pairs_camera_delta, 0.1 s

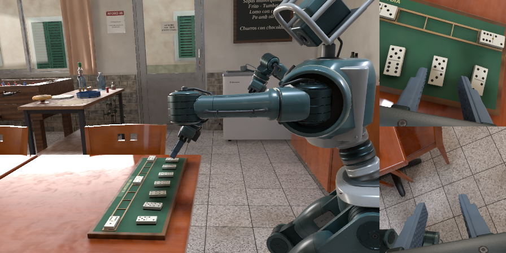R 237 -94 1391, -45 83 32, 24 -23 94, 44. L -56 93 1162, -51 83 24, 7 -24 97, 44. Base. Camera 1187, -3 -97 -23

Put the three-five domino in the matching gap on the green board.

R: position x=+0 y=+0 z=-1 rotation rx=+0.1 ry=+0.0 rz=+0.1 | L: position x=+0 y=+0 z=+0 rotation rx=-0.1 ry=-0.3 rz=-0.2
